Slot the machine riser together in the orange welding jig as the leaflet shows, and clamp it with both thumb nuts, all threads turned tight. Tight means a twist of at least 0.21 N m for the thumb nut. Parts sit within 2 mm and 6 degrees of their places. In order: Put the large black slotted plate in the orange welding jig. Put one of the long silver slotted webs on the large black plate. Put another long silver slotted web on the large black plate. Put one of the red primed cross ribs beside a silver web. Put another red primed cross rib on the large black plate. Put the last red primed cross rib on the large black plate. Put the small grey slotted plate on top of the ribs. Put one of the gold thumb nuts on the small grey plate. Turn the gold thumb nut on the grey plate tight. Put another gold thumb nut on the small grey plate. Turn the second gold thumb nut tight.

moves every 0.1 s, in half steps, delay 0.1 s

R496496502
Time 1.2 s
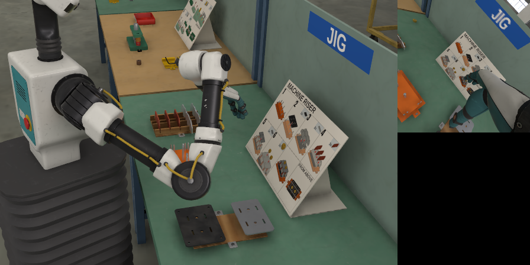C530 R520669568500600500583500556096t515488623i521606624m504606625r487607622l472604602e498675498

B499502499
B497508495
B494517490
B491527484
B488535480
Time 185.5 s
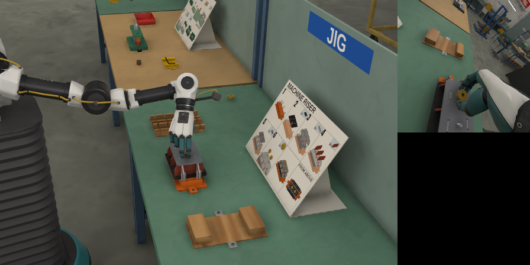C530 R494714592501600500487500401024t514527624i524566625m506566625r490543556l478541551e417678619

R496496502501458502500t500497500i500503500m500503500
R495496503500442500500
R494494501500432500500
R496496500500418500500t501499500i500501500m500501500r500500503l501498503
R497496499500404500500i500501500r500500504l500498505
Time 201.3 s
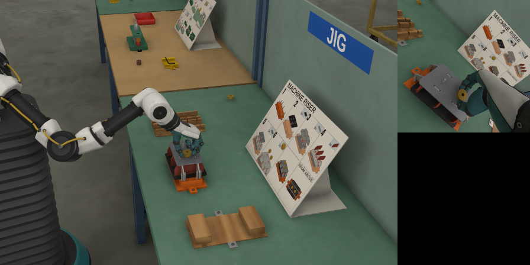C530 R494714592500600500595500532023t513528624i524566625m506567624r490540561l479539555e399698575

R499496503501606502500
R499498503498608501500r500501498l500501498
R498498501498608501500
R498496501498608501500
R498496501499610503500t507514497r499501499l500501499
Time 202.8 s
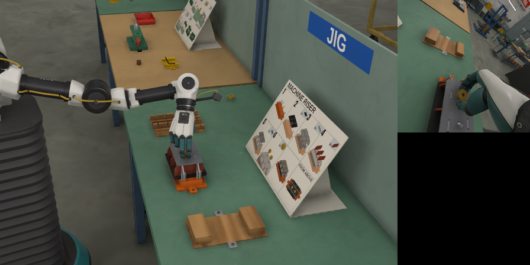C530 R494714592500600500485500401023t515528624i524566625m506566625r490543556l478542551e417676620

Rt504513497i499493499
R496496500500498500500t502506499i499497500m500498500
R494496501500494500500t500499500i500501500m500501500
R496496500500478500500t500497500i500503499m500503500
R496496500501458502500t500497500i500503500m500503500
R496496500501444502500
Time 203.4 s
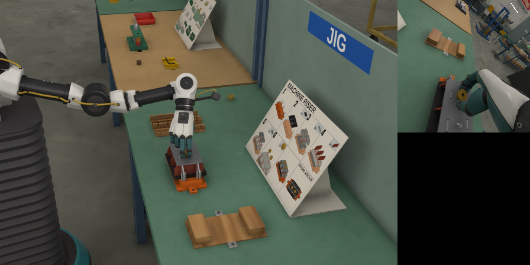C530 R494714592501600500491500400026t514526624i524567625m505567625r490543556l478542551e416680619

R494496501500438500500i500499500
R496496502500422500500i500499500
R496496500500406500500t500499500r500499502l500499501
R497496499500392500500i500501500l500498504
R497496499502388499500t501499500m501501500r500497504l500499503
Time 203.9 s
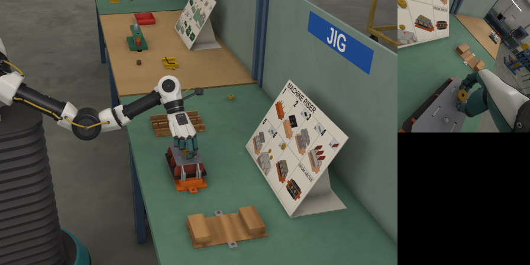C530 R494714592500600500560500420029t514524624i524568625m505569625r490542557l478541552e405702605

R498496501502386499500i500502500m501501501r500498507l501498503
R496496502502386499500l501499504
R496496502502386499500
R496494502502386499500r500500502l500501503
R498494501504392498500l500500502
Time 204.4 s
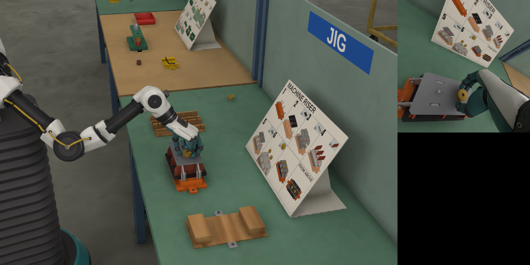C530 R494715592499600499600501497031t515524624i524570625m506570626r490540564l479539557e399703584

R498494501504398500500r500500501
R498494501504420500500
R498494501504458498500
hold
hold
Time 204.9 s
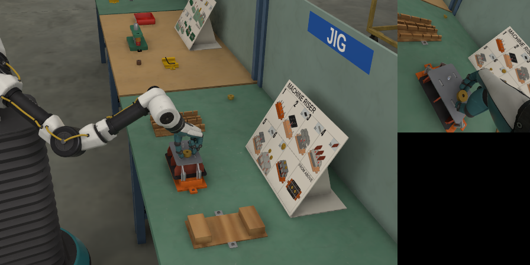C530 R494714593500600500575500566031t515524624i524570625m506570626r490540566l478539559e403694576

hold
hold
R500496500
R500496500
hold
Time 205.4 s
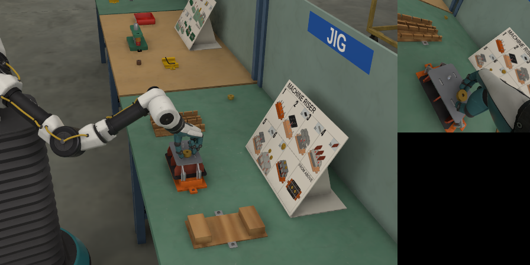C530 R494714592500600501575499566031t515524624i524570625m506570626r490540566l478539559e403693575

hold
Rt500505500i500496500m500494500
hold
Rt500505500m500494500
Rt500499500i500496501m500499500
Ri500496500m500499499
Rt500503499i499500500m500497499
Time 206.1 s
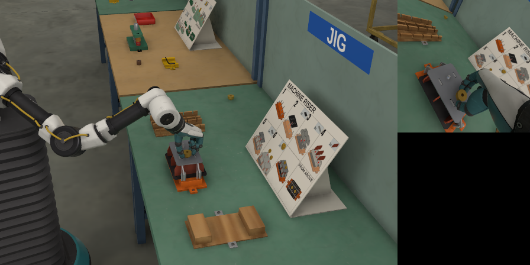C530 R495714592501600501575499566026t515524625i524565626m506566626r490540566l478539559e403693576

Rt501517496i499496498m500492497r500500499l501501499
Rt502528491i498491496m499487495r500500497l501500497
Rt503528491i499489497m499487495
Ri499489497r500500497l501500497
R498496501500510500500t503526491i499488497r500500497l501500497
R496496502498528501500t503525491i498489496
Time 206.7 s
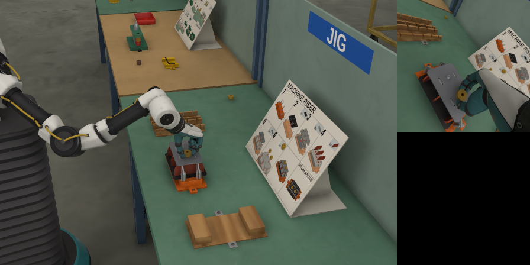C530 R494714592500600501577499564021t515528624i524565625m506563625r490540562l479539555e402694575

R496496502498542501500r500500497l500500498
R498496501500550500500t504526491i497488496r500501497l500500498
R498496501500552500500t505527490m500487494
R500496500500550500500t508530488i498488496m500485493r500501498l500501498
R499496498500540500500t510533486i498487495m499483492
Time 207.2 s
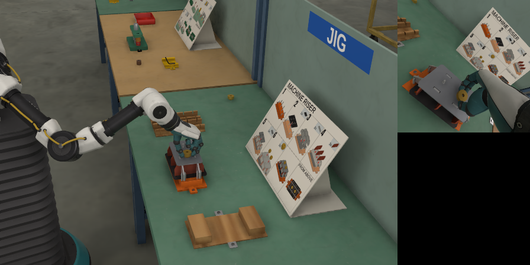C530 R494714593500600501594500533020t510528624i524563624m506564626r490541558l479539553e399698576

Rt512535486m499482492r499501498
Rt513534486l500501499
Rt514534486i497487496
Rr500502499
R499494498497504499500t515535485l500501500
R499496498498518501500
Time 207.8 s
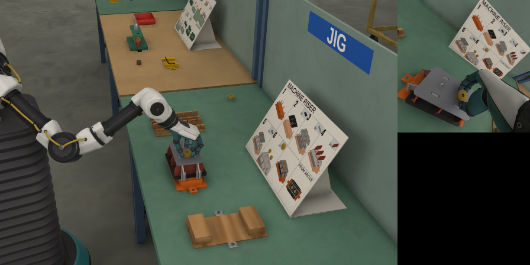C530 R494714592500600501598500520020t510528624i525563625m507564625r490543556l478541551e399701578

R497496499500532500500
R497496499500540500500
R497496499498542501500t516535485i496486495
R498496501498544501500
R499496503498542501500
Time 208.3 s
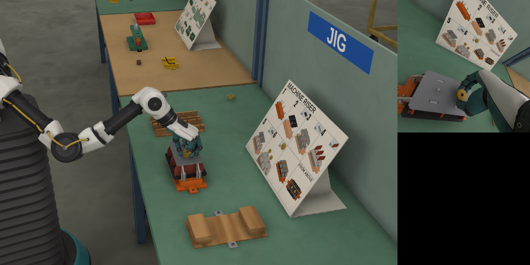C530 R494714592500600500599500488021t518528624i524564625m507562625r490543556l478542551e400704585

R498496505500540500500
R497496504500538500500t506535485i497484494m498485493
R499496503500526500500
R499496503
hold
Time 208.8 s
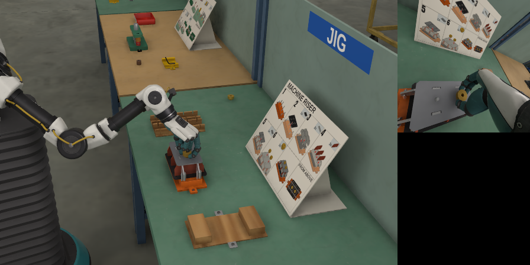C530 R494714592500600501593500464020t516528624i523564625m505562625r490543556l478542551e401705592

hold
R498496501500524500500
R498496501498548501500
R499496503498560501500
R499496503498560501500
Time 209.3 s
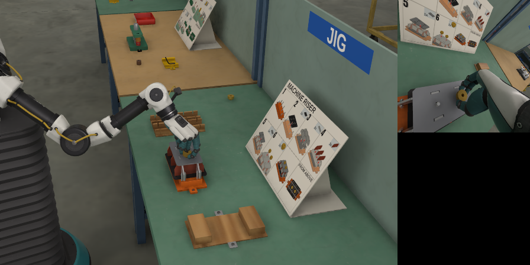C530 R494714592500600500581500441020t514528624i523564625m504563625r490543556l478542551e403704600

R498496501500562500500
R497496499500558500500
R497496499498538501500
hold
Rt516535485m501482492
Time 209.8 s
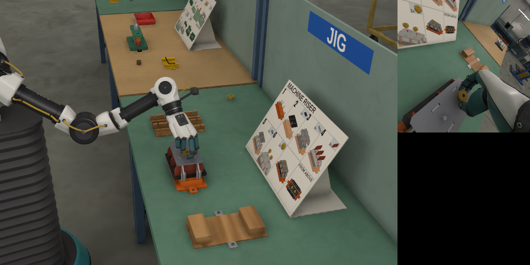C530 R495714593500600500555500416020t509529624i524563624m505564626r490543556l478542551e407700608

hold
hold
R497496499500518500500
R497496499500534500500t517536484
R497496499501542502500
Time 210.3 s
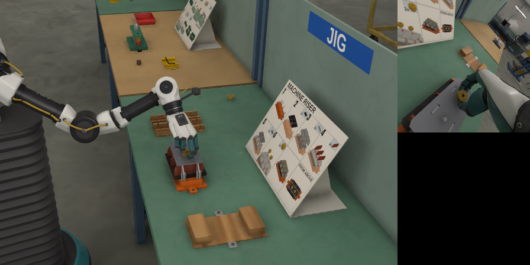C530 R494714592500600500548500413020t510528624i524563625m508564626r490543556l478542551e408699609

R498496501500544500500
R501496502500544500500t519536484
R502496504500542500500
R499494503500542500500
R499494503502540499500
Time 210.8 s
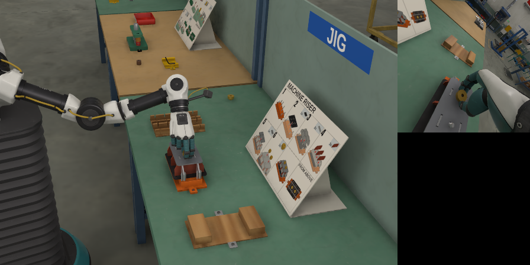C530 R494714592500600500514500401019t507529623i524563625m507563625r490543556l478542551e412690615

R502494504502526499500
Rt522535484i497483494m498487494
hold
R506494503501502497500
hold
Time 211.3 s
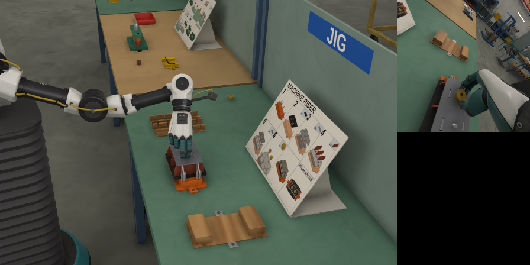C530 R493715592499600500499500400016t508530623i523564625m505559624r490543556l478542551e415684618

Ri498482493m500490495
Rt513518495i499491497m500495498
Rt500499500i500499500m500499500
Rt500498500i499502500m500502500
Rt501496500i499504500m500504500
Rt505490500i500511500m500512500r500499502l500499501
Rt509490501i501510500m501513500r500497503l500500503
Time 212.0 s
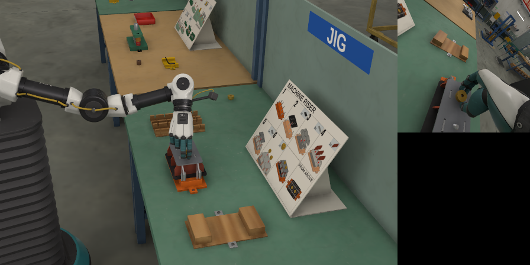C530 R494714592500600500498500400022t505527623i522566625m505563625r490543556l478542551e415683618

Rt508493501i501504501m501512500r500499505l500499503
Rt505499501i501499500m501504500r500499503l501498506
R494484501m501499500r500500502
R496462500499500498500t500502500i500499500m500497500r500501504l500500503
R496444500499500489500t500501500r500500504l500500502
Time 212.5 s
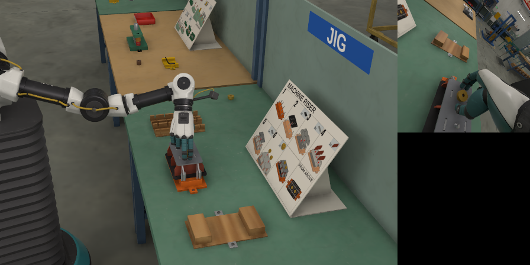C530 R495714592500600500499500400040t515519624i524573625m506575625r490541561l478539557e415683618

R494444501497500479500
R491454500497500470500
R491464500497500465500r500499501l501500501
R491472500495500466500
R492478502495500471500r500499501
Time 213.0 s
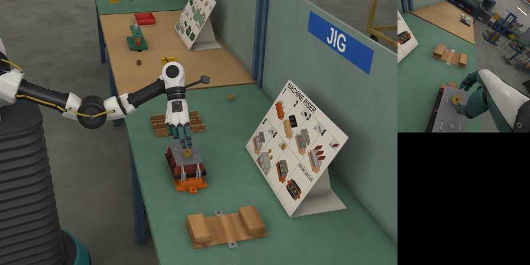C530 R494702592523597498499498400038t515520624i523573626m506573625r490540565l479539559e411693615

R492480502498500476500r500500501
R495484503499500482500
R496490500499500489500
hold
hold
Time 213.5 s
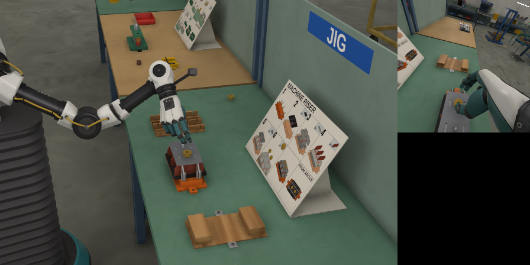C530 R494698592538592496498497400038t515520624i523573626m506573625r490540566l479539560e408698613

hold
B502500503
B508500511
R499496503 B516500524
B524500537
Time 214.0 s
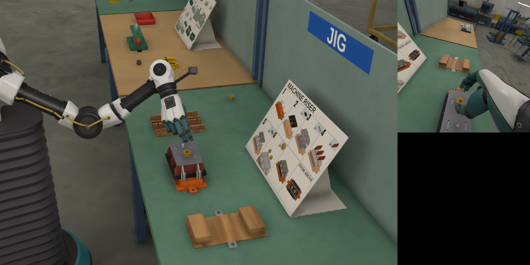C530 R498698599539592498501497400038t515520624i523573626m506573625r490540566l479539560e412698618

B532500548
B538500556
B543501564
B546501569
B547501571
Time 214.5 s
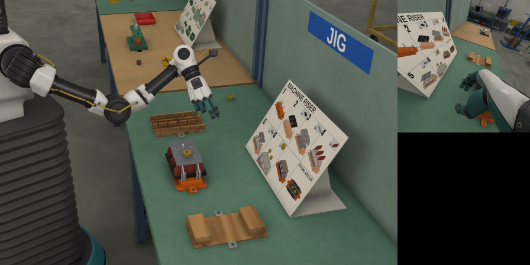C530 R522698648538592506522497402038t515520624i523573626m506573625r490540566l479539560e433698649

B546501569
B544502566
B540501560
B533501550
B527500541
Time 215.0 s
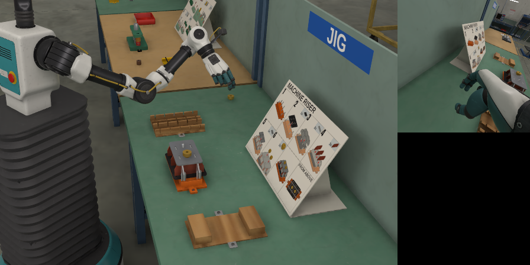C530 R535698706536592514543497410038t515520624i523573626m506573625r490540566l479539560e448698686

B518500528
B510500515
hold
hold
hold
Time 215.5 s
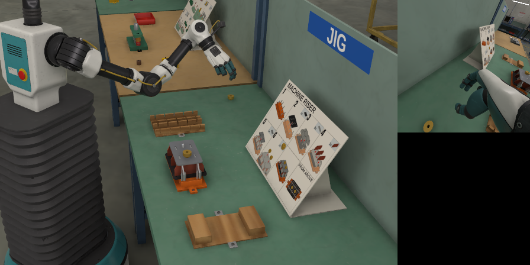C530 R536698719535592516548497412038t515520624i523573626m506573625r490540566l479539560e451698695

hold
hold
hold
hold
hold
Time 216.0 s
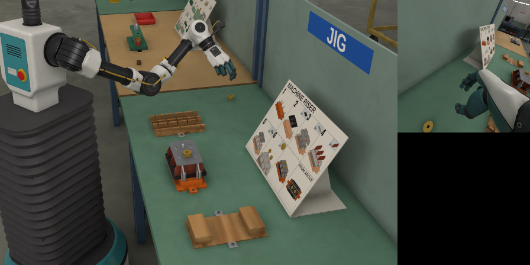C530 R536698719535592516548497412038t515520624i523573626m506573625r490540566l479539560e451698695

hold
hold
R497498504498494501500t500498500i500503500m500503500
R498498505497486499500
R499498507496478500500i500503500
R500498509494472501500
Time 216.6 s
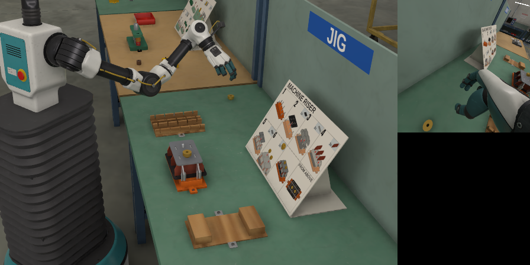C530 R536699720534593517553496415042t515518624i523575626m506576625r490540566l479539560e450699694

R501500513492466502500
R501502515491462500500
R501502515491462500500
R502502517491462500500
R502502517491460500500
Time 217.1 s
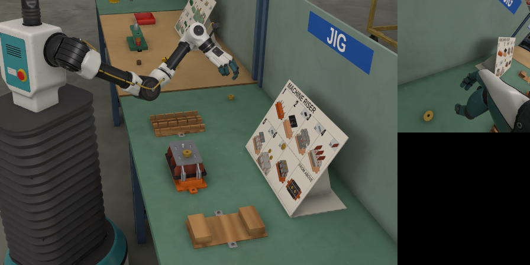C530 R537700724527594519576491436043t515518624i523576626m506576625r490540566l479539560e450702691

R502502517491460500500
R501500515494462501500
R501502515494462501500
R501502515491462500500
R501500515491462500500
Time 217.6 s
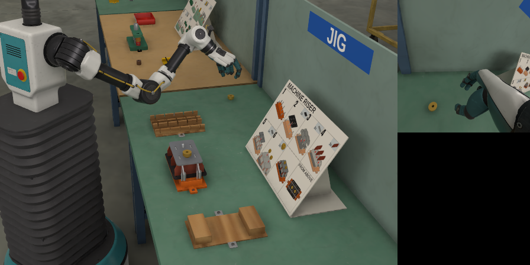C530 R538701727520596520592488463043t515518624i523576626m506576625r490540566l479539560e451703687

R502500517492462502500
R502500517492460502500
R502500517491460500500
R501500515491462500500
R500502516494462501500
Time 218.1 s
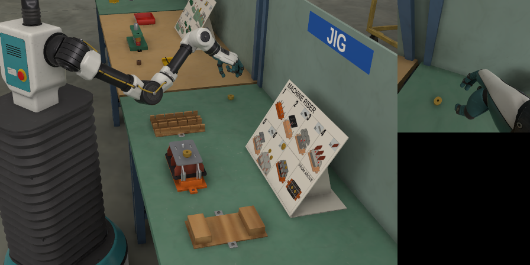C530 R539703732512598517599488498043t515518624i523576626m506576625r490540566l479539560e453702684

R501502518494462501500
R502502517491462500500
R502502517491462500500
R500504516491462500500
R500504516494462501500
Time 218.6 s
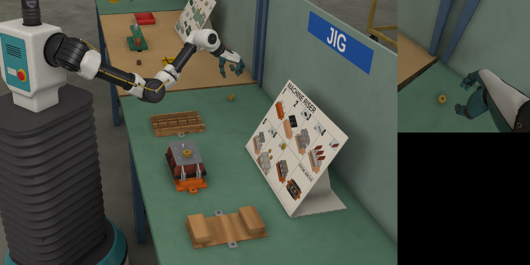C530 R540705736506599512593490536043t515518624i523576626m506576625r490540566l479539560e456699683

R501506518492460502500
R502508517491460500500
R501510518491462500500
R501516518492462502500
R501524518492462502500
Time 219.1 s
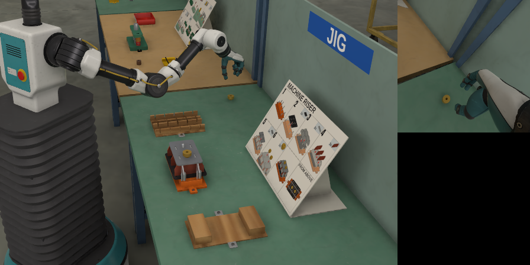C530 R540708741501600505575496565043t515518624i523576626m506576625r490540566l479539560e459692686

R500534516493464499500
R499554510495474498500
R497572506497484499500
R496570502
R496550500
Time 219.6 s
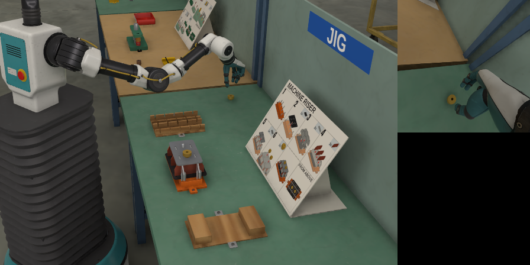C530 R541722744500600500558500582043t515518624i523576626m506576625r490540566l479539560e459691688

R496526497
hold
hold
R496496500
hold
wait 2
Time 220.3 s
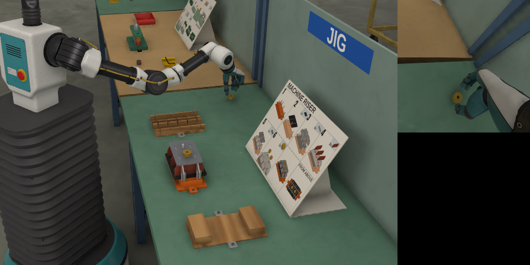C530 R541727744500600500558500582043t515518624i523576626m506576625r490540566l479539560e458693687

R496494500
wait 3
R499512498
R504526498
R501534497498500501500
R499524498
R496512497
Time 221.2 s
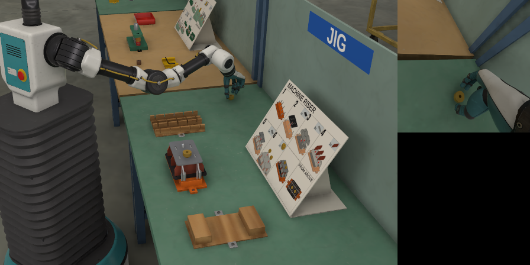C530 R542733744500600500558501582043t515518624i523576626m506576625r490540566l479539560e458693688

hold
R496496500
hold
hold
Rt500511500i500488500m500489500
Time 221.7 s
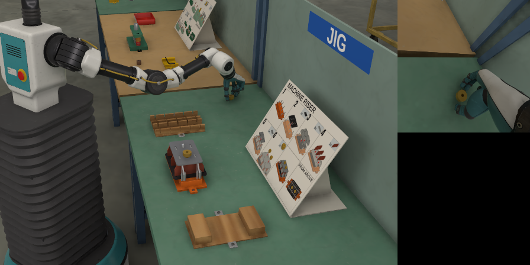C530 R542734744500600500558501582043t515518624i523576626m506576625r490540566l479539560e458693688

hold
Rt500502500i500498500m500498500
Rt501507499i500497499m500498499r500500499l500500499
Rt501511497i499495498m500496498r500500497l500500497
Rt502516496i499491498m500493498
